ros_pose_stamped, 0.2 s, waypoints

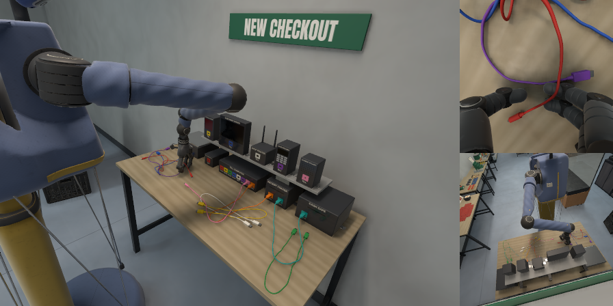R 653 -19 17, 0 0 -100, 89 45 0, 27, tips 0 -27 159, 15 21 159, -15 24 160. Base. Camera -145 -1050 787, 68 58 -45, 67 -74 6
pose: {position: {x: 0.6530, y: -0.0186, z: 0.0170}, orientation: {x: 0.522, y: 0.853, z: 0.001, w: 0.000}}
gripper: {position: 0.0272}
thumb: {thumb_x: 0.0000, thumb_y: -0.0274, thumb_z: 0.1593}
index: {index_x: 0.0152, index_y: 0.0209, index_z: 0.1594}
middle: {middle_x: -0.0152, middle_y: 0.0236, middle_z: 0.1598}
base: {forward: 0.0000, left: 0.0000, turn_left: 0.000}

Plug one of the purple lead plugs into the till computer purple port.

pose: {position: {x: 0.6525, y: -0.0184, z: 0.0294}, orientation: {x: 0.522, y: 0.853, z: 0.002, w: 0.000}}
gripper: {position: 0.0402}
thumb: {thumb_x: 0.0000, thumb_y: -0.0324, thumb_z: 0.1599}
index: {index_x: 0.0152, index_y: 0.0307, index_z: 0.1597}
middle: {middle_x: -0.0152, middle_y: 0.0301, middle_z: 0.1596}
base: {forward: 0.0000, left: 0.0000, turn_left: -0.001}
